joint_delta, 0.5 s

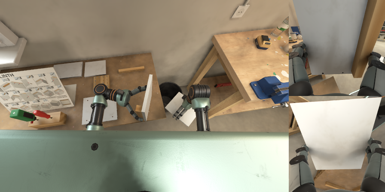R joints -11 1 112 1 -99 -138, 366 -242 118, 3 0 -100, -74 67 -2, 126, tips 0 -81 142, 12 81 142, -12 81 143. L joints -4 -3 92 89 -106 -8, 329 -6 287, -27 -96 5, -96 26 -11, 126, tips 0 82 140, 12 -81 142, -12 -81 142. Torso joints 851. Base. Camera 114 0 830, 42 0 -91, 1 -100 0

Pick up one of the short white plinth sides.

R499501502501499500500t500544509i500471508m500470509 L499500502500500501500t500453510i500543509m500542509 B498499466
